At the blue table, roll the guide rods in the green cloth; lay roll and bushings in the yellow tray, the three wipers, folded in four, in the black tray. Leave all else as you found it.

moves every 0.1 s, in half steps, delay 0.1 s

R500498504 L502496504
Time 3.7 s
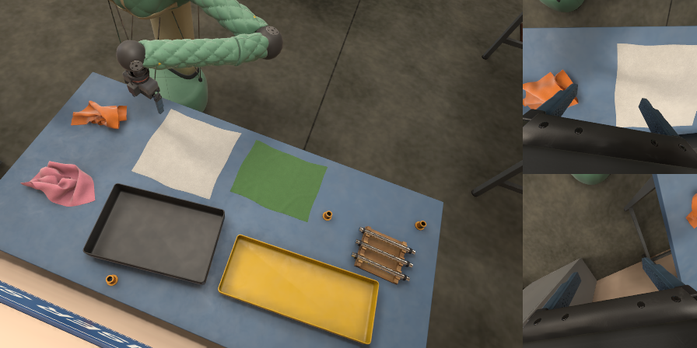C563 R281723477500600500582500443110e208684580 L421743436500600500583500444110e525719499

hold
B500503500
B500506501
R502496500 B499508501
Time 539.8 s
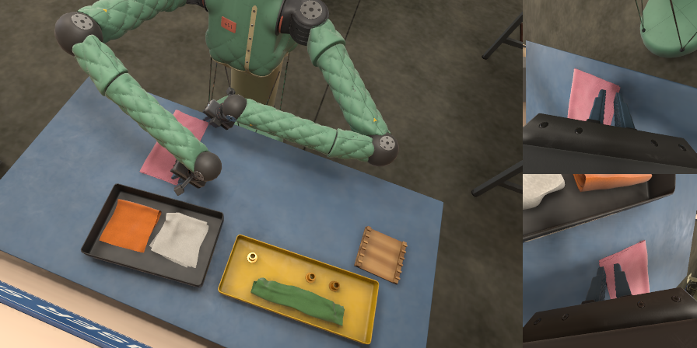C563 R450765374446582519422443526016e390671439 L472765437451581532578557474016e621725395

R518458496492508492500e508488498 L534460486490508496500
R496458506486516486500 L528460488480514492500
R474454516482522482500 L520458488476520490500
R462456522482522482500 L518458486476522490500
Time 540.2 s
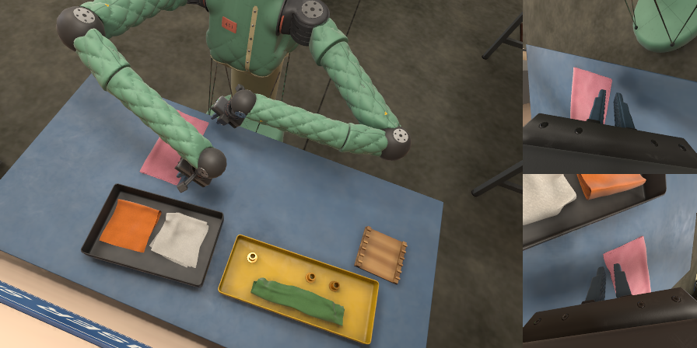C563 R455757372452586518421449534016e390667441 L480757434455585528577553465016e627718397

R454458525484522482500 L518460484476520488500
R454460529484524482500 L516464484474520488500
R452468529482524480500 L512472486474522490500
R454478529482524482500 L506480486476522490500
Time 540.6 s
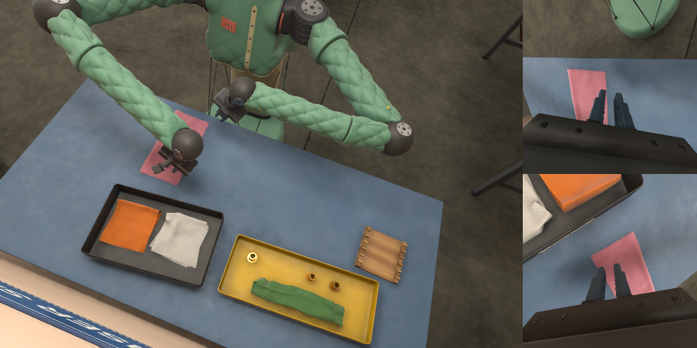C563 R446749377467593513423465553016e373664452 L484749430465592518574539445016e625710395

R458490529486526486500 L502490488480524492500
R462496530490530488500 L498496490486528494500
R464500530492532490500 L496500488490532494500
R464502532492532490500 L494500488490532496500
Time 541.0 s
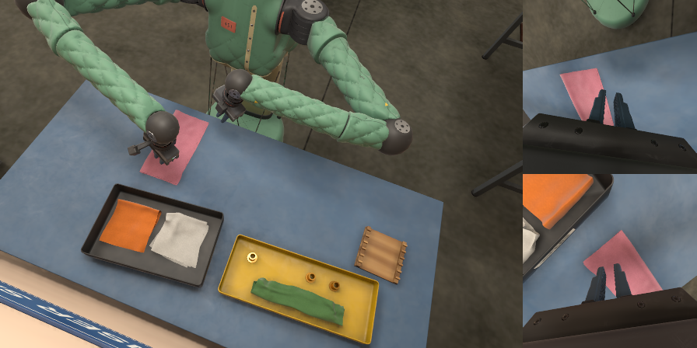C563 R436746383480598508432480571016e358665464 L485747427473596510564526427016e621706393

R464502534492532490500 L492502488490532496500e480500490
R464502538492532490500e459512543 L490502486490532496500e478496490
R466504538492532492500 L488500484490532496500
R470504538492534492500 L488502482490532496500
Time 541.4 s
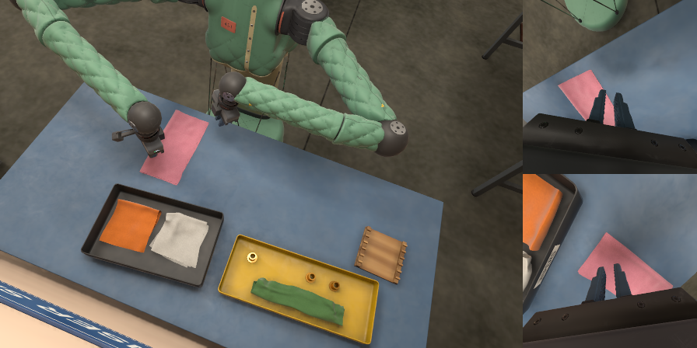C563 R429747389489599506450489586016e348667475 L484748424479597510545518413016e617705391

R476506538494532490500 L488504482492530496500
R480506536494532490500 L486504480492530496500
R486508536494534492500 L486504480490532496500
R490508536494534492500 L484506478490532496500
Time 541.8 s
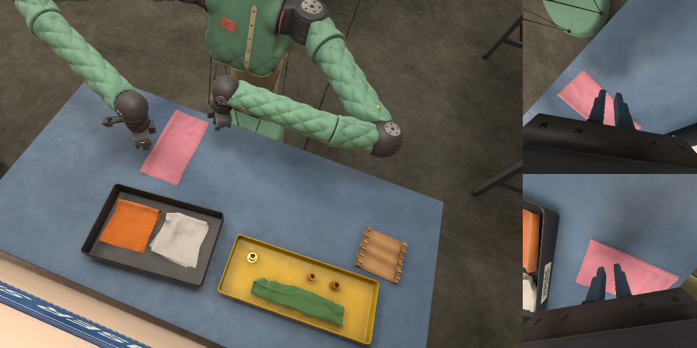C563 R423749397496600503471497596016e339669485 L481749419484598508524512404016e612705389

R496510536496532494500 L480510478492532498500
R499516542498534494500 L474514478494532498500
R505522546498534494500e486514520 L468520476494532498500
R505524548500534494500e486514520 L462526476494532498500
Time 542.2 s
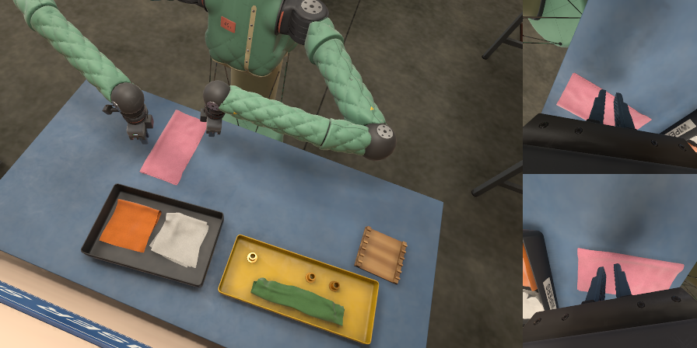C563 R422752405502600500497500600016e334671493 L477752414488599506500506400016e606706387

R509524548500532496500e488514516 L460528475494530498500
R509526546500528496500e488514516 L462526476494528498500
R511522540500524496500e492514510 L468522480496524498500
R512516532500518498500 L474518486496518498500
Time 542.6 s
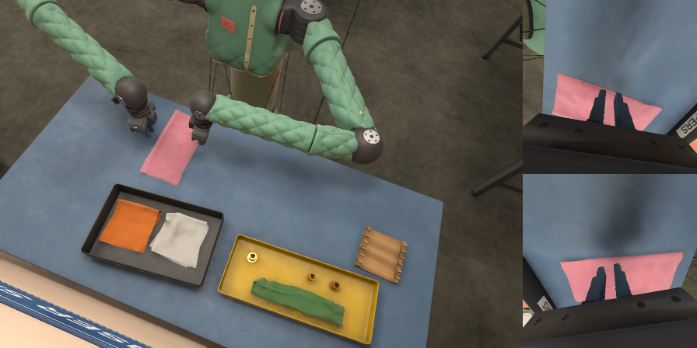C563 R423758414505600498520501598016e330673499 L468758408491599504478502403016e597708384

R510510522500512498500 L484510490498512500500
R506504512500508498500 L492504496498506500500
R504500506 L498500498498502500500
hold
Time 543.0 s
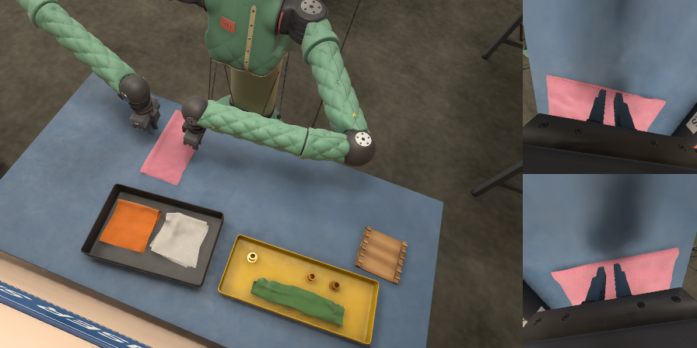C563 R424761419507600498530500595016e329674501 L464761406492600504468501405016e592709383

hold
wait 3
R504498500 L504496500
R506498500
hold
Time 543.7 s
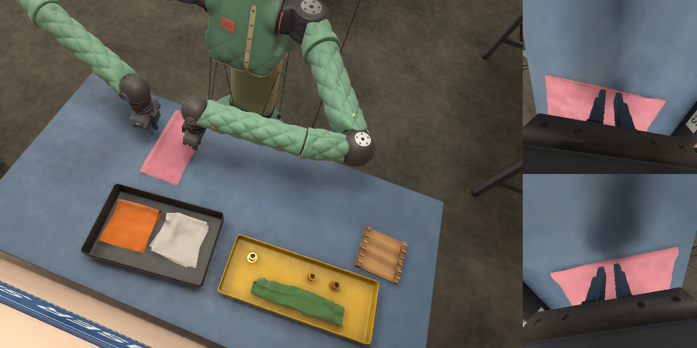C563 R425761419507600498531500595016e329674501 L464761405492600503468501405016e592709383

hold
L502498502
R502498502500500500532 L502498502500500500532
R502500500 L500500502
R506502500 L494504504
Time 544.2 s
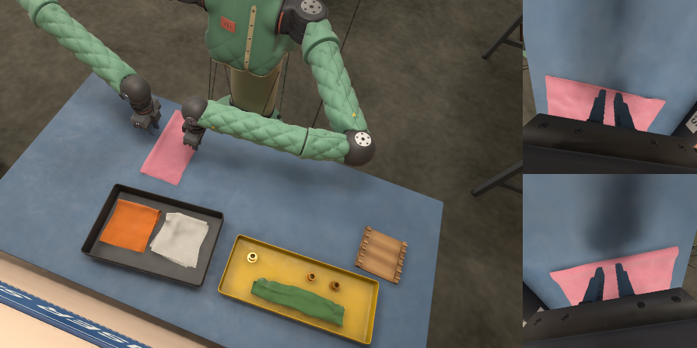C563 R425761419507600498531500595032e329674500 L464761405492600503468501405016e592709383

R510508498 L488510508e484504496
R512514498 L482516510
R514518498 L478516510
R514516498 L478518512500502502500
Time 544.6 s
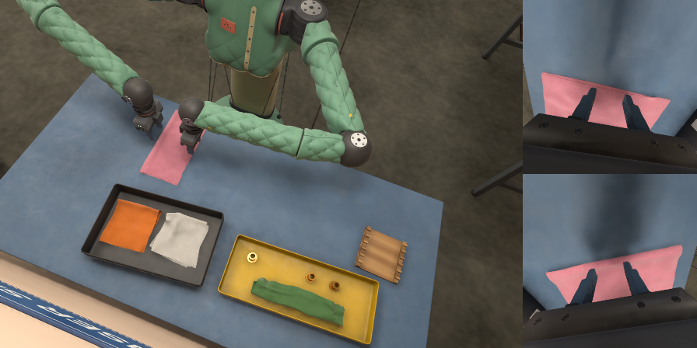C563 R427764419507600498531500595048e330676499 L461764407493600503468501405048e590710382

R512514498 L484514510
R510510498 L488510508
R508506500 L492506506
R506502500 L496504504
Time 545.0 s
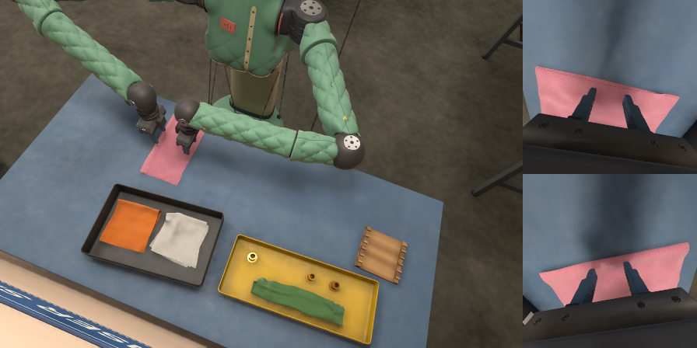C563 R429767418507600498531500595048e331677496 L457768408492600504467501406048e585712382

hold
hold
R502498502
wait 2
R502502502 L500500502
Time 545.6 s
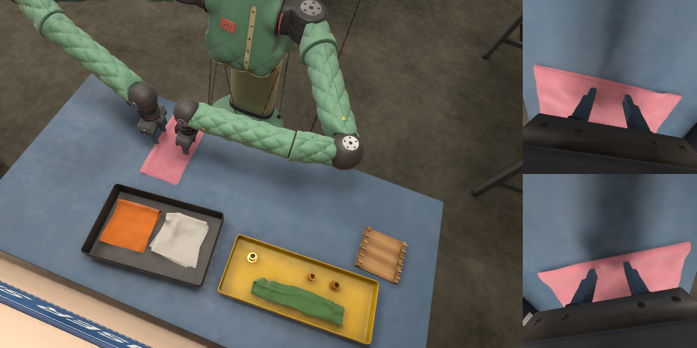C563 R429768418507600498531500595048e331678495 L457768408492600503467501406048e584712381

R502506502 L500506502
R502512502e504506486 L498514502
R502518502498500502500 L498518502498500500500
R502516500 L498516504
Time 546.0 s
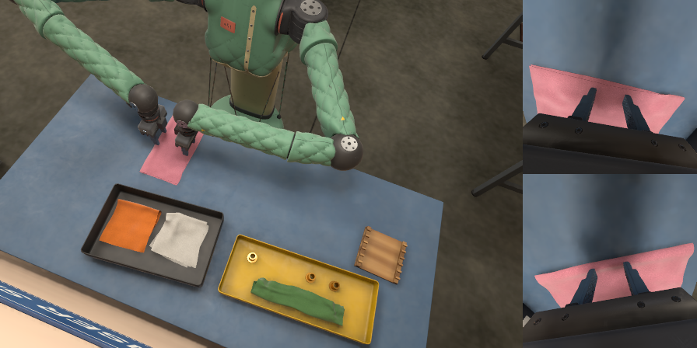C563 R429770418507600498531500595048e331678495 L456770408492600503467500406048e584713381

R502514502 L500514504
R502506500 L500506502
R502504502 L500502502
hold
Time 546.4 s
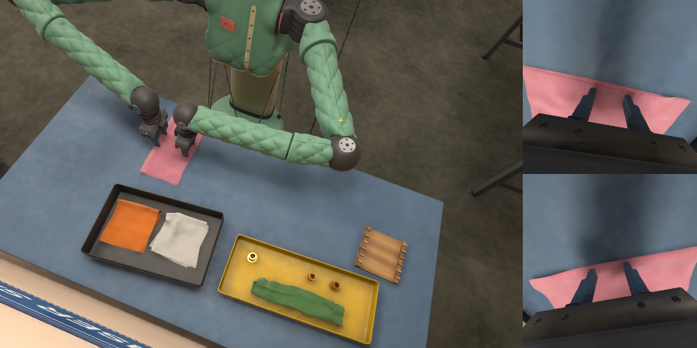C563 R429773418506600497531501595048e331679494 L456773409492600503467500406048e583715381

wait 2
R502498500 L502500502
R502502500 L502502502
R504504502 L502504500
R504504502 L502504500
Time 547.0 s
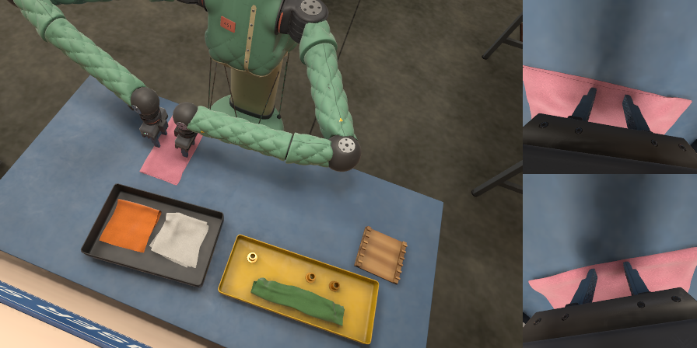C563 R429774418506600497531501595048e331680493 L456774409492600503467500406048e583715381

R502506502 L502506502
hold
hold
hold
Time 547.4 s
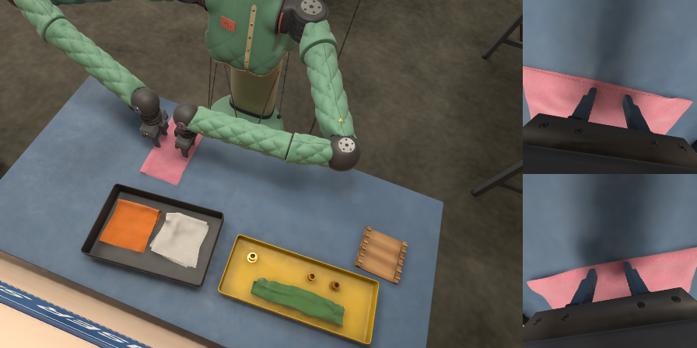C563 R429774418506600497531501595048e332680493 L456774409492600503467500406048e583715381

R502506500500500500497 L502506502500498500497
hold
hold
R502504502498500500497 L502504500500500502497
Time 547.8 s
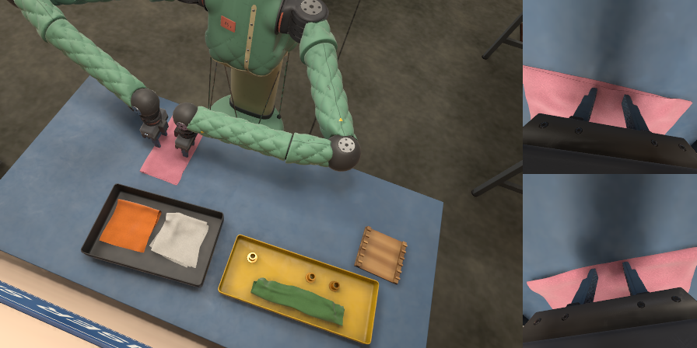C563 R429774418506600498531500595045e332680493 L456774409492600503468500405046e583715381

hold
R502504502500500500497 L502504502500500500497
hold
R502504502498500500497 L502504502500500500497
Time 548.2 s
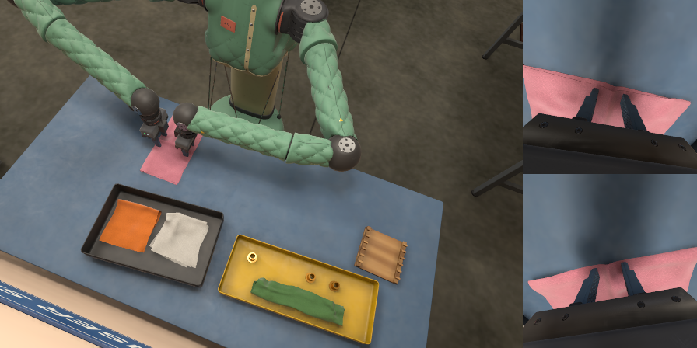C563 R429774418506600498531500595040e332680493 L456774409492600503468500405040e583716381

hold
R502506502500500500497 L502506502500502500497
hold
R502504500500500500497 L502504502500500500497
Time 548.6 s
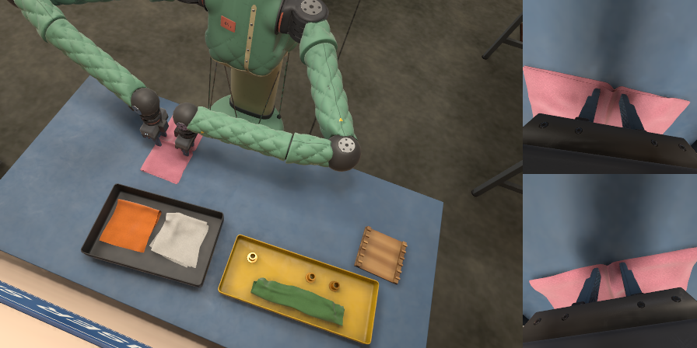C563 R429774418506600498531500595035e331680493 L456774409492600503467500406036e583716381

hold
R502504502498500500497 L502504502500500500497
hold
R502504502500500500497 L502506502500500502497
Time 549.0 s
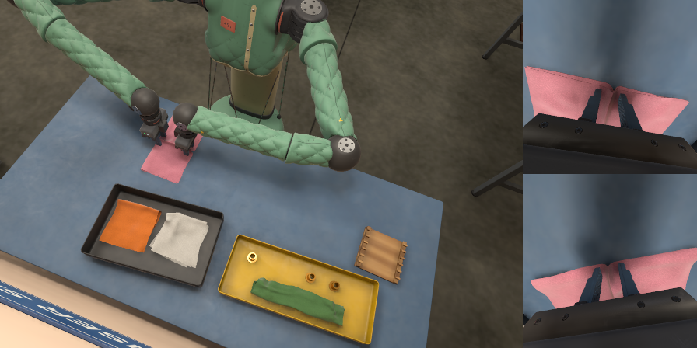C563 R429774418506600497531501595029e331680493 L456774409492600503468500405031e583716381

hold
R502506500500500500497 L502504502500500500497
hold
R502504502500500500497 L500506502500500500497
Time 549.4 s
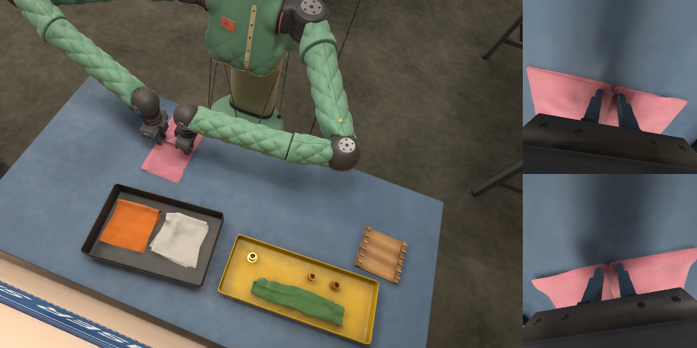C563 R429774418506600498531500595025e331680493 L455774409492600503468500405026e583716381

hold
R502504502500500500497 L502504502500500500497
hold
R502506502500500500497 L502506502500500500497
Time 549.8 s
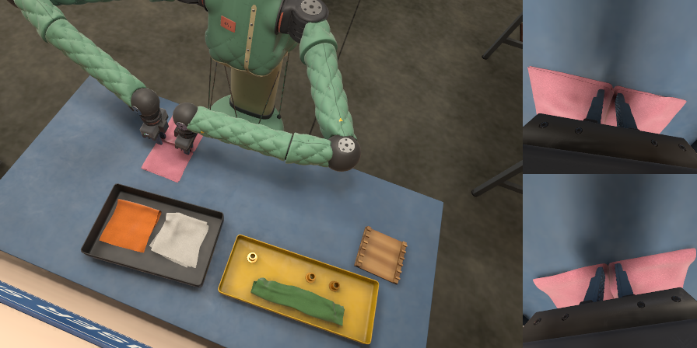C563 R429774418506600498531500595020e332680493 L455774409492600502468500405021e583716381

hold
R502504502500500500497 L502504502500500500497
hold
R502504502500500500497 L502506500500500502497
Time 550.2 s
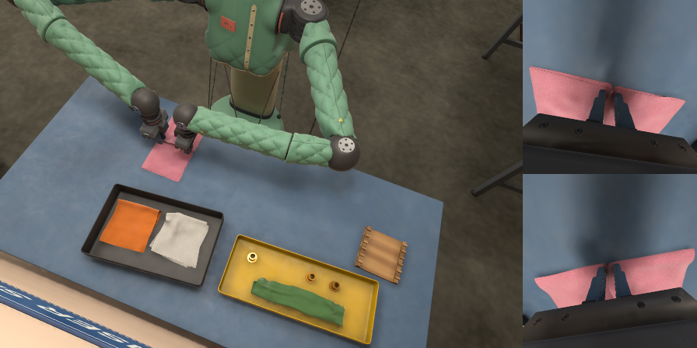C563 R429774418506600498531500595015e332680493 L455774409492600502468500405017e583716381

R502506502
R502506502500500500497 L502504502500500500497
hold
R500504502500500500497 L502506502500500500497
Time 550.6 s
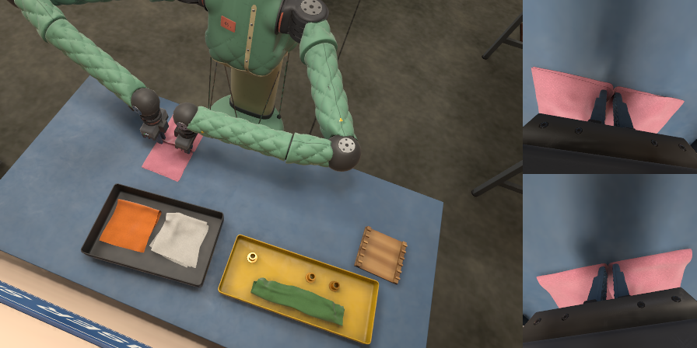C563 R429774418506600498531500595012e332680493 L455774409492600502468500405013e583716381

hold
R502504502498500500497 L502506502500500500497
hold
R502506502
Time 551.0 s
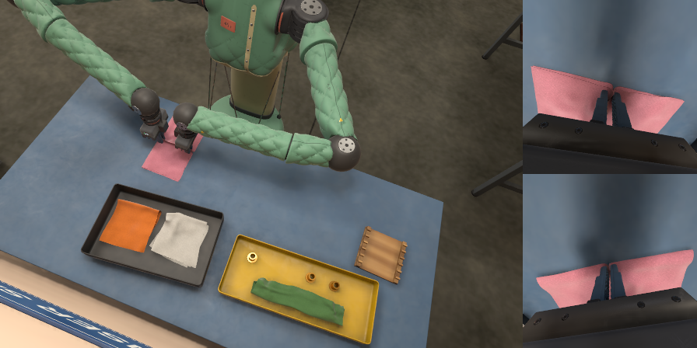C563 R429774418506600497530501595005e331680493 L455774409492600502468500405010e583716381

L502504502
L502504502500500500497
R502504502 L502506502
hold
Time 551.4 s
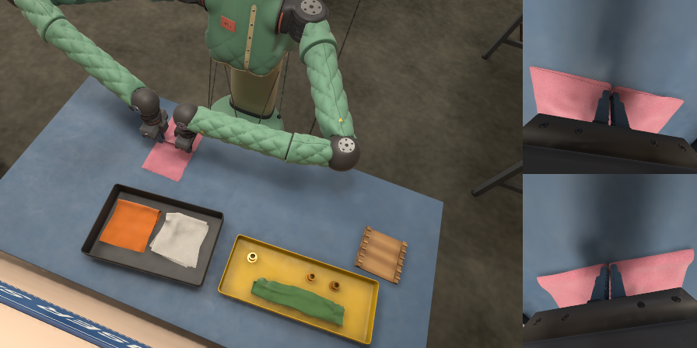C563 R429774418506600497530501595005e331680493 L455774409492600502468499405006e583716381

hold
L502506502500502500497
R502506502
L502504502
hold
R502504502 L502506502
L502506502500500500507
hold
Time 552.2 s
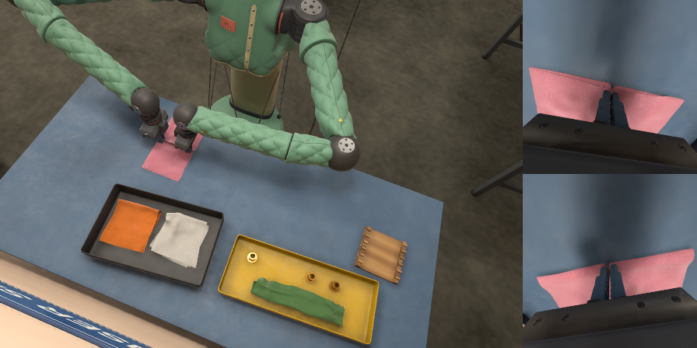C563 R429774418506600497530501595005e331680493 L455774409492600502467499406004e583716381

R502506502
hold
hold
R502504502 L502504502
hold
L502506502
R502506502
hold
R502504502
hold
hold
R502506502
L502504502
R502504502
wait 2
R502504502500500500490 L502506502502500500490
hold
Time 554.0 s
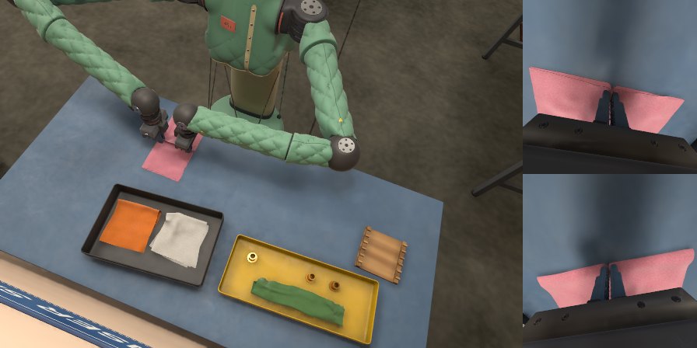C563 R429774418506600497530501595005e331681493 L455774409492600502467499405004e583716381

hold
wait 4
R502502502 L502502502
R502498502 L502498502
R502488502 L502490502
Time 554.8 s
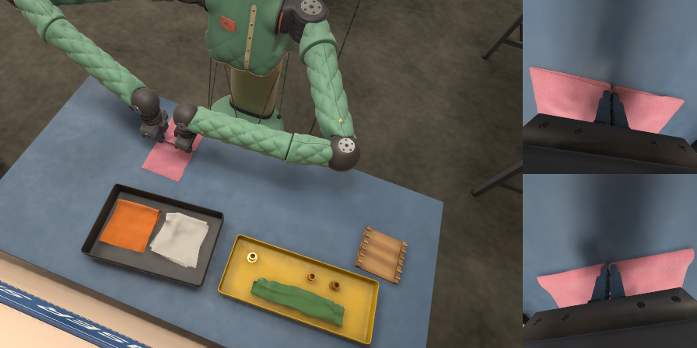C563 R429774418506600497530501595004e331681493 L455774409492600503467500405004e583716381

R502478502502500500500 L504480502
R502468502 L504468504
R504462502 L502462502
R502456502 L502456500
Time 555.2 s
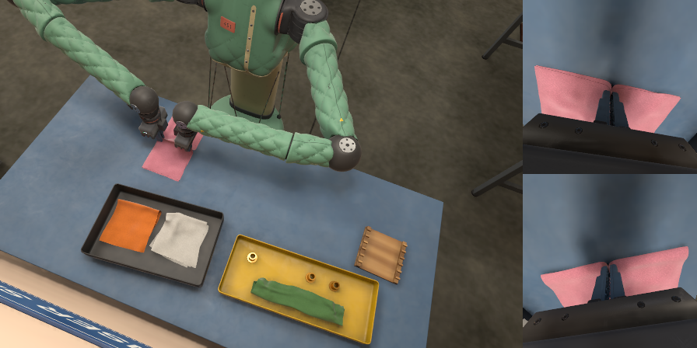C563 R429771418506600498530500595004e331679494 L455771409492600503467500405004e583714381

R500454500 L502454500
R502454498 L500454498
R502454496e506482498 L500456498
R500454496e506480500 L500454496
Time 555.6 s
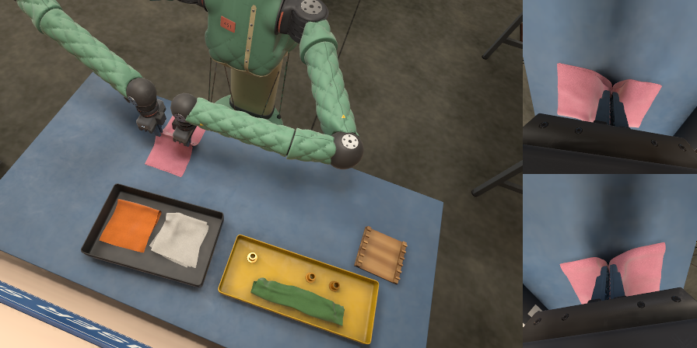C563 R429762418506600498530500595004e331676496 L455762408492600503467500405004e583710381

R500454496e504484500 L500454496e494476500
R500452496e506484498 L500454498
R500452496 L500452496
R502454496 L500454496
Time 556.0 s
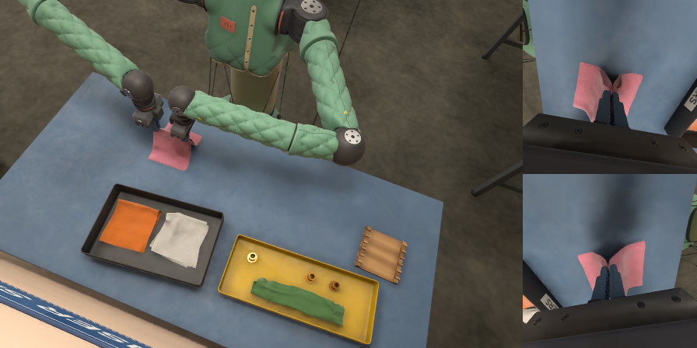C563 R429752416506600498530500595004e332670498 L455752407492600503467500405004e582704381

R500452494 L500452496
R500454496 L500454496
R500456498 L500456496
R502458496 L500458498
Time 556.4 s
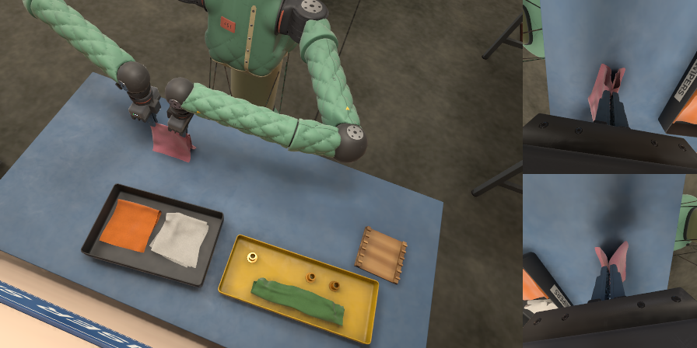C563 R428743415506600498530500595004e332667499 L454743406492600503467500405004e582700381

R502462496 L500464498
R502472498 L502474498
R502484500 L502484500
R502492500 L502490500
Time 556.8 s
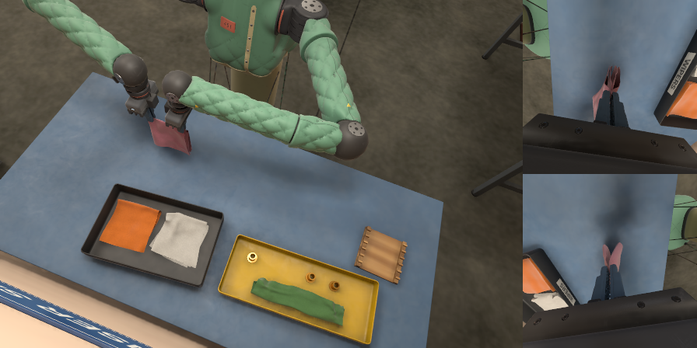C563 R428735414506600498530500595004e333664500 L454736405492600503467500405004e581696381

hold
hold
hold
hold
